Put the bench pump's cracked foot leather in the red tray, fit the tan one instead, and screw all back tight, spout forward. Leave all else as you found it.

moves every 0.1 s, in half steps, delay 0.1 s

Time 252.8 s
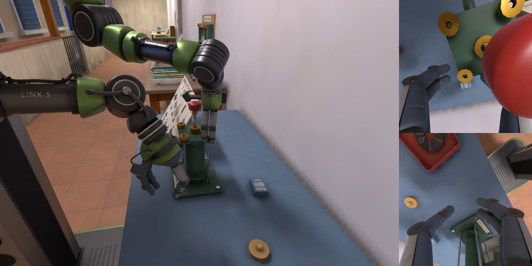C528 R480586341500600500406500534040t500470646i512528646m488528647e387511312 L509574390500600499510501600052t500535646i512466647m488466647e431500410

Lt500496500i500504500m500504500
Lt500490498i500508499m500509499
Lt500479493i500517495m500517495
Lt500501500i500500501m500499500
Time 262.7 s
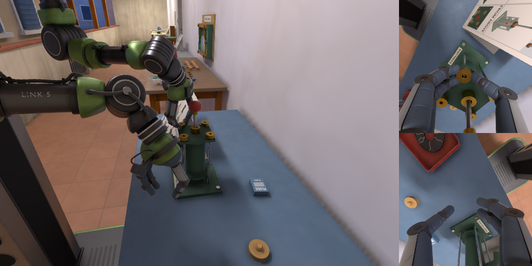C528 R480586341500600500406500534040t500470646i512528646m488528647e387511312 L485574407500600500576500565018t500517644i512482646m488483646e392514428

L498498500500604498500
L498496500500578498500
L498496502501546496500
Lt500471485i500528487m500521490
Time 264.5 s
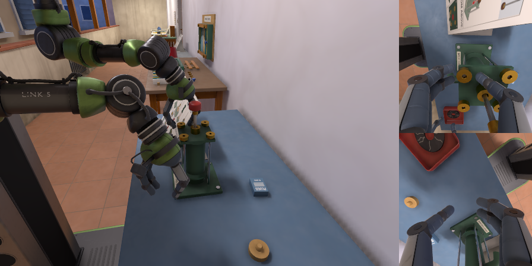C528 R480586341500600500406500534040t500470646i512528646m488528647e387511312 L485573407500600500599500512042t500529645i512470647m488469646e385514431

hold
Lt500501500m500502500
L498498500500498500500
L498484502500476500500
L498466502500444500500
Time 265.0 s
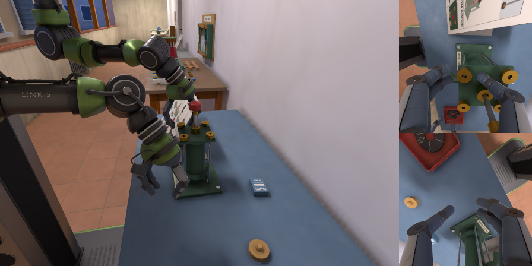C528 R480586341500600500406500534040t500470646i512528646m488528647e387511312 L485573407500600500599500515044t500531645i512470647m488470646e386514431

L498452502500408500500
R498496502 L498442502500386500500
R498466518500504500500 L485442513500398498500
R500428539500508500500 L469444532500430498500
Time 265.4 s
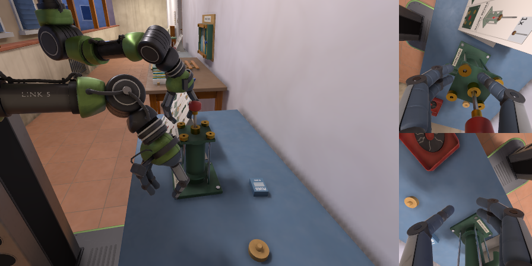C528 R480586342500600500406500534040t500470646i512528646m488528647e387511312 L485566407500600499582501557044t500531645i512470647m488470646e389514430

R504394570500514500500 L437464565502458500500
R506380597500516500500 L409488593502474500500
R510378619500518500500 L388508614502478500500
R516382630502520500500 L380516622500480500500
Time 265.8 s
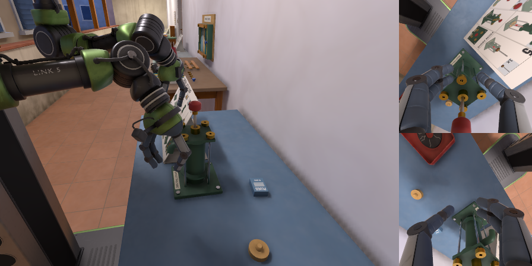C528 R481568355501600500409501541041t500470646i512528646m488528647e395512312 L473562420501600500564500577044t500531645i512470647m488470646e379514433

R525388636502520502500 L378516624500482500500
R534396640502520502500 L378514624500482500500
R544406642500522502500 L384516615502480500500
R553418646500522502500 L395520603502480500500
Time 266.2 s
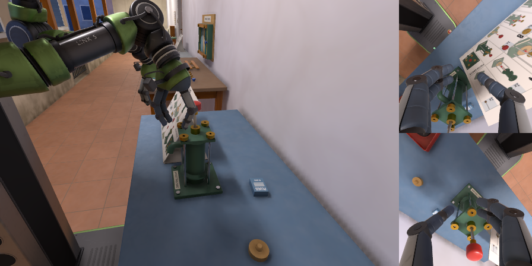C528 R485553374500600500413500550041t500470646i512528646m488528647e408514321 L456564438501600499556500583044t500531645i512470647m488470646e363511434

R565438647500524500500 L423516574502484500500
R576462647502526500500 L455510542
R577510631502526500500
R573560609502524500500
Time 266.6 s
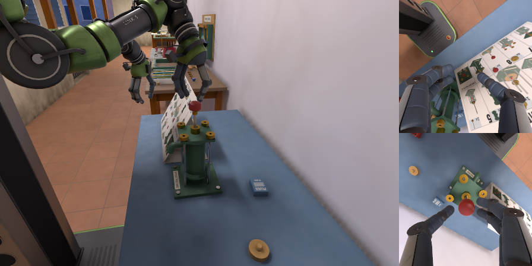C528 R496544398500600500421500562041t500470646i512528646m488528647e426510342 L444566449501600500549500587044t500531645i512470647m488470646e350506428

R554598573500518500500
R533616540
R513604515502480498500
R504580503502446498500
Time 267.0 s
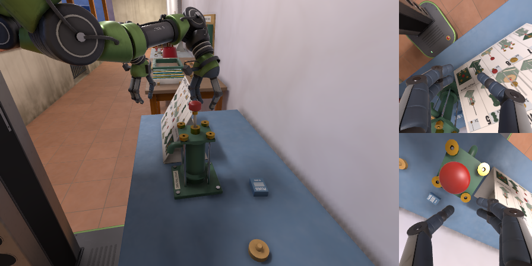C528 R505559410499600499427500568041t500470646i512528646m488528647e437503356 L444567450500600500549500587044t500531645i512470647m488470646e349506428

R498558498502418498500
R498548498502402498500
R498542498502396498500
R500540498502398498500
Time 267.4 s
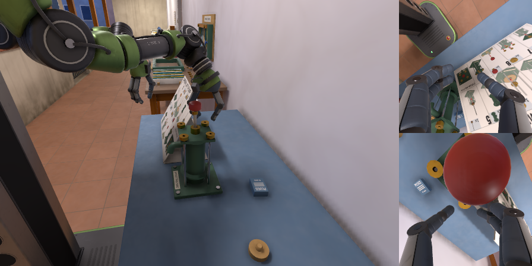C528 R505569411499600499405499532041t500470646i512528646m488528647e434506352 L444567450500600500549500587044t500531645i512470647m488470646e349506428

R501528496502422498500
R499516496
R499506496503480496500
R496502497500492498500
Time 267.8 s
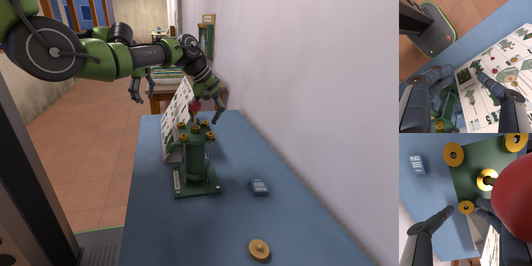C528 R506573411499600500400499491041t500470646i512528646m488528647e430508346 L444567450500600500549500587044t500531645i512470647m488470646e349506428

hold
hold
Rt500503500i500498500m500498500
Rt500511500i500490500m500489500
Rt500512500i500489500m500488500
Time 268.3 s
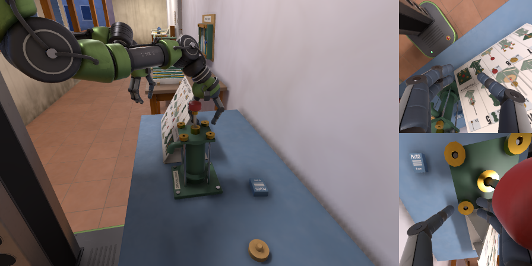C528 R505573411500600500401500490040t500471646i512528646m488528647e430508346 L444567450500600500549500587044t500531645i512470647m488470646e349506428

Rt500511500i500489500m500489500
Rt500507498i500496499m500495499
R498500498t500518492i500488495m500489495
R498500498500502500500t500528484i500479490m500480490
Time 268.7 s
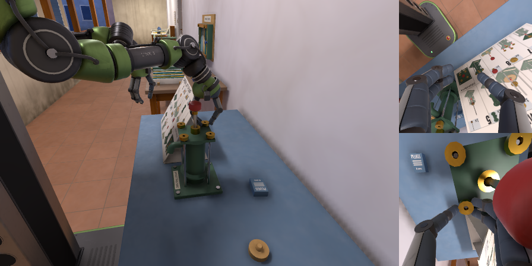C528 R505573411500600500401500490021t500480646i512519647m488518647e430508346 L444567450500600500549500587044t500531645i512470647m488470646e349506428

R498498498500526500500t500530483i500477490m500479490
R496498497500558500500t500531482i500474489m500476489
R496498497500584500500t500531483
R495498497500598498500m500476489
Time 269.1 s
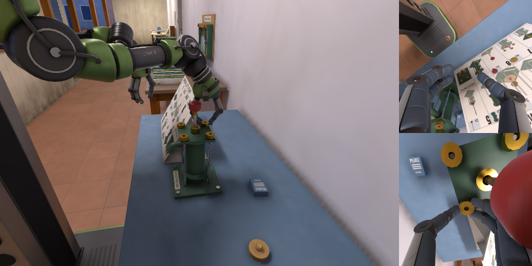C528 R506574411499600500400499502018t500483644i512518646m488516646e431508347 L444567450500600500549500587044t500531645i512470647m488470646e349506428

R495496497500604498500
R495496497500602498500
R495496497498580500500
R495496497498548500500
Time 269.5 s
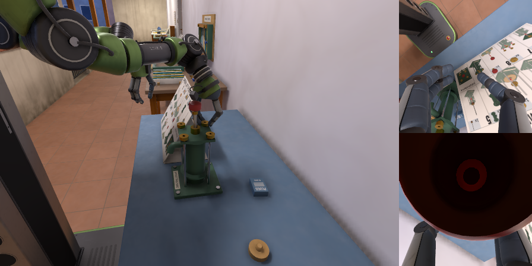C528 R506574411500600501415499553017t500482644i512518646m488516646e436504354 L444567450500600500549500587044t500531645i512470647m488470646e349506428

hold
hold
hold
hold
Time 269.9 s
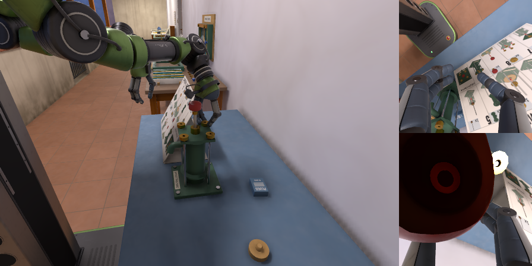C528 R506574411500600500427500569017t500482644i512518646m488516646e438502357 L444567450500600500549500587044t500531645i512470647m488470646e349506428

R494498499500538500500
R492498498500572500500
R492498498500598500500
R492496498500602500500
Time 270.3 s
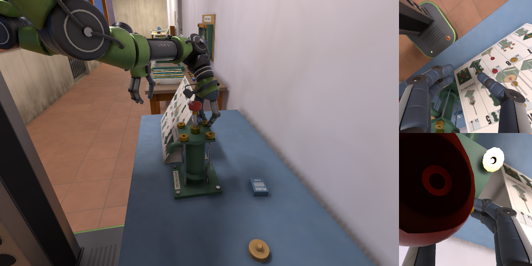C528 R506574411500600500438500579017t500482644i512518646m488516646e440501359 L444567450500600500549500587044t500531645i512470647m488470646e349506428

R492496498498578500500
Ri500473487m500479490
Ri500472487m500484493
R486496497500510502500
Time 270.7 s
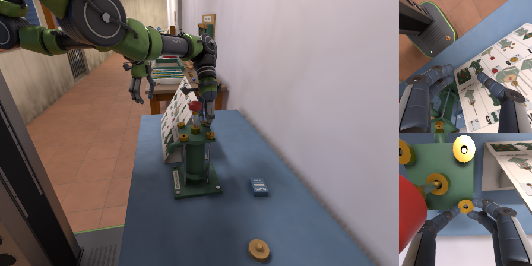C528 R507574411501600500478500598015t500482644i512519646m488510644e446495365 L445567450500600500549500587044t500531645i512470647m488470646e349506428

hold
Ri500471486m500486494
Rt500524488i500477490m500489495
Rt500509497i500492498m500496499
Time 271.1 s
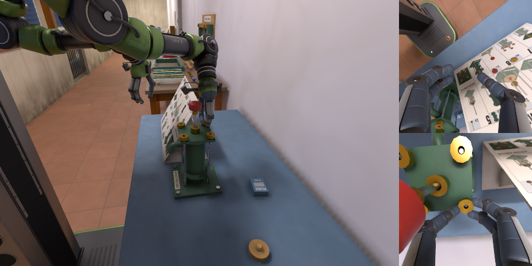C528 R507574410500600500480500598016t500482644i512519647m488511644e447495365 L444567450500600500549500587044t500531645i512470647m488470646e349506428

Rt500499500i500501500m500501500
Rt500498500i500502500m500501500
Rt500498500i500504500m500502500
Rt500498500i500504500m500503500
R491500496t500492500i500507500m500515501
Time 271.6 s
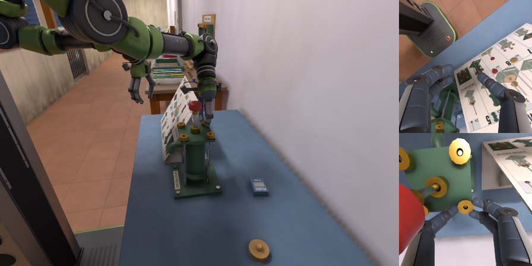C528 R506573411500600500481500598022t500478645i512521647m488513645e447495365 L444567450500600500549500587044t500531645i512470647m488470646e349506428

Rt500490500m500517501
Rt500494500m500515501
Rm500505500
R500496498500496500500t500501500m500500501
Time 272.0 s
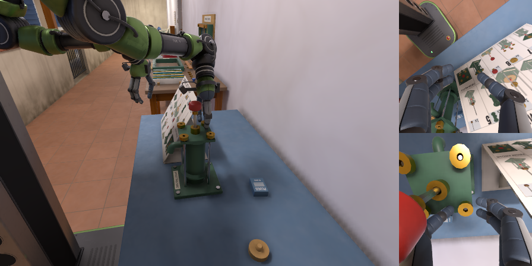C528 R505573410500600500481500598042t500469645i512528647m488529646e446495365 L444567450501600500549500587044t500531645i512470647m488470646e349506428

R500482498500472500500m500498500
R500464500500444500500
R498450500500414500500m500499500
R496438497500398498500
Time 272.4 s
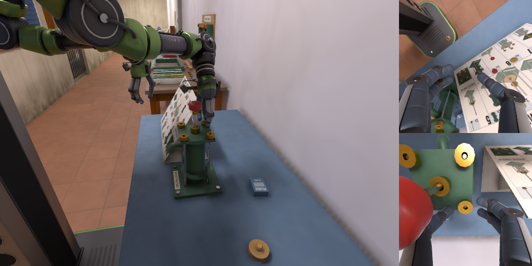C528 R505570411499600500464500593041t500470645i512528647m488529646e443498362 L444567450500600500549500587044t500531645i512470647m488470646e349506428

R495420495500416498500
R492402488500446498500
R477382473500466500500
R457378452500470500500
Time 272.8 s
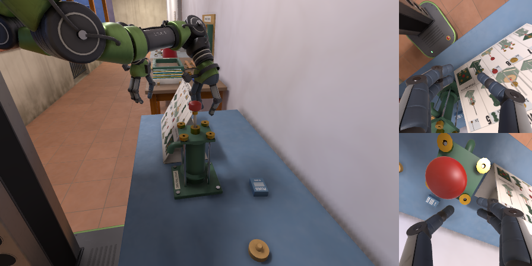C528 R505560410500600500430500571041t500470645i512528647m488529647e437503356 L444567450500600500549500587044t500531645i512470647m488470646e349506428

R435406421498466500500
R422450396498462500500
R426518386498462500500
R440574397500466500500
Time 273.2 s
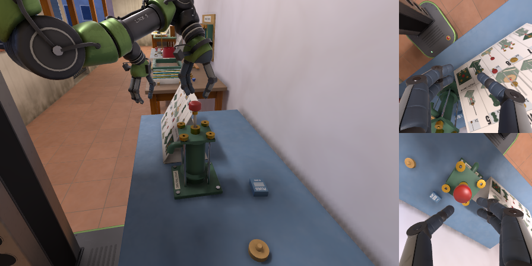C528 R497544401500600500418500557041t500470645i512528647m488529647e428509346 L444567450500600500549500587044t500531645i512470647m488470646e349506428

R460610426500474502500
R476620456500476502500
R490604480500452500500
R493586492500420500500
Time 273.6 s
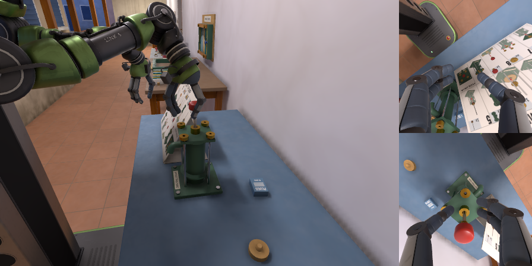C528 R489558387500600500409500542041t500470645i512528647m488529647e417513331 L444566449501600500549500587044t500531645i512470647m488470646e349506428

R496568497502394500500
R496556499502388498500
R498538500503416496500
hold
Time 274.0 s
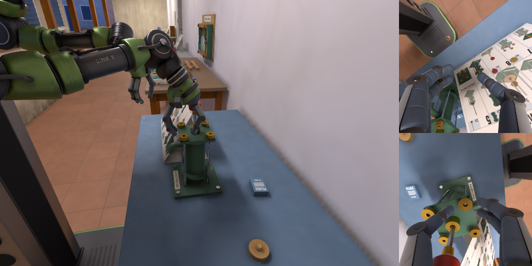C528 R489571387498600499400498493041t500470645i512528647m488529647e411514324 L444567450500600500549500587044t500531645i512470647m488470646e349506428

hold
R500502500
hold
hold
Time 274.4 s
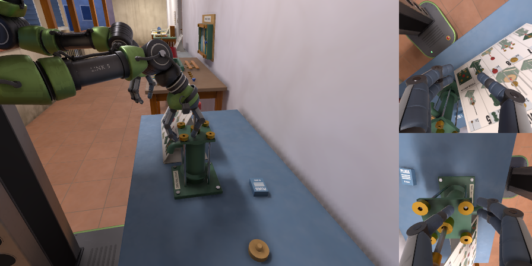C528 R489573387500600500404500473041t500470645i512528647m488529647e409514322 L444567450500600500549500587044t500531645i512470647m488470646e349506428

Rt500504500i500495500m500496500
Rt500512500i500487500m500488500
Rm500488500
Rt500505500i500499499m500496500
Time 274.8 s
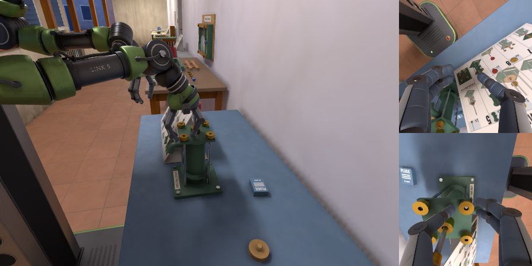C528 R489573387500600500404500473027t500477645i512521647m488522647e409514322 L444567450500600500549500587044t500531645i512470647m488470646e349506428

Rt500507497i500493497m500494498
Rt500518492i500484494m500487495
Rt500522490i500480493m500483493
hold
